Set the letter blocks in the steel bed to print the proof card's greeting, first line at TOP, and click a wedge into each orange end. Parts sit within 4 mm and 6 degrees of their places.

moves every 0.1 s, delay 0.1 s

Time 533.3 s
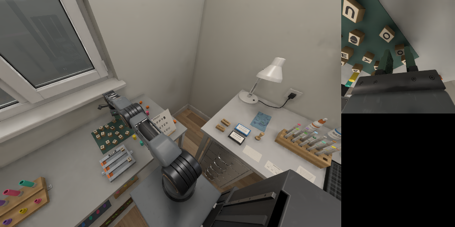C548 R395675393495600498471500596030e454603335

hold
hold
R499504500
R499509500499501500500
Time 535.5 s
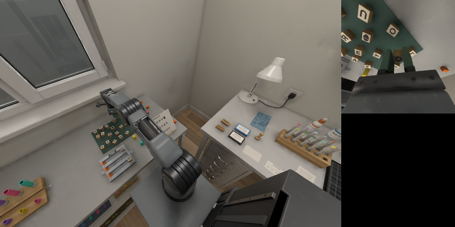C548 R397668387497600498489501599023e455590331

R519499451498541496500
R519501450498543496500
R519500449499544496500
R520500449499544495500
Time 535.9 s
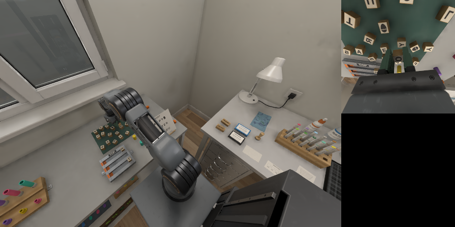C548 R405667367500600498548502588023e458570322

R520500449499544495500
R519500450500544496500
R519501450501544496500
R519501450501544495500
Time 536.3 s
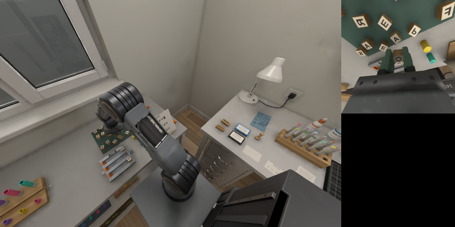C548 R413667345504600497592497538023e462558311

R519502450502544495500
R519504450502544495500
R518506451502543495500
R516507458503537496500
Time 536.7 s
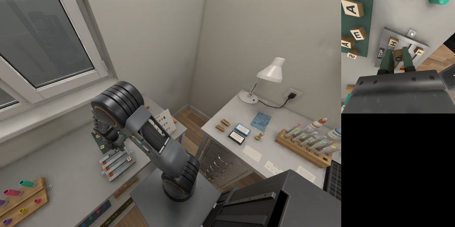C548 R422668322509600496595491472023e465551300

R513507466503530497500
R509505477501521497500
R505503487500513498500
R502502494
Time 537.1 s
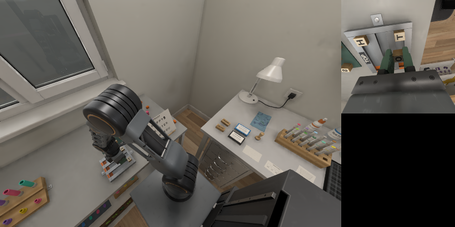C548 R428671307512599496572488432023e465549294

R500501498500501500500
R500500500
hold
R500500501
R501505502
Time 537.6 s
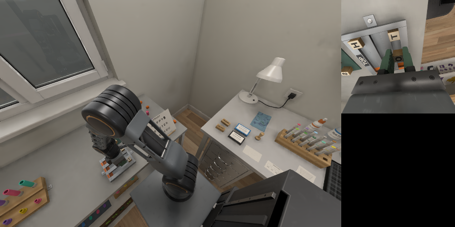C548 R429671305512599495568488428023e465549293

R502510502500500501500
R502510502
R502508501
R501506501
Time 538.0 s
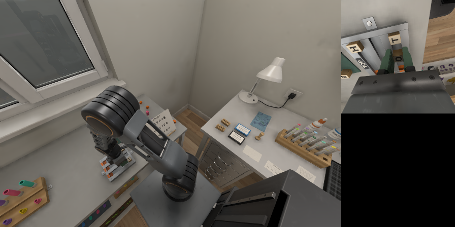C548 R429674306512599495569488428023e463551295

R500504501
R499502501
R498502501501500501500
R499503501503500503500
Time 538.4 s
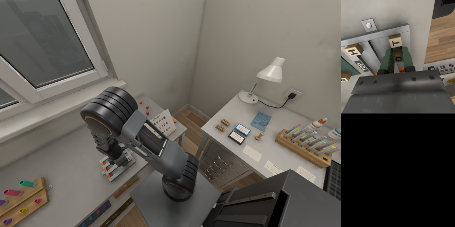C548 R429676307512599495569488428023e462552295

R500504500505500505500
R500505500506500505500
R500504500505500504500
R500502500503500503500
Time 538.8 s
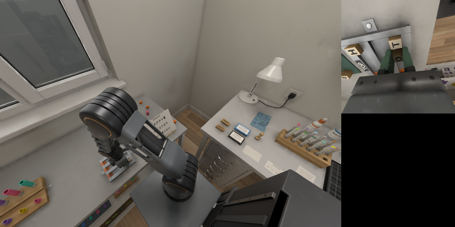C548 R429678307506600501569497428023e462552294

R500501500
hold
hold
R500500500500500500510
R500500500500500500507
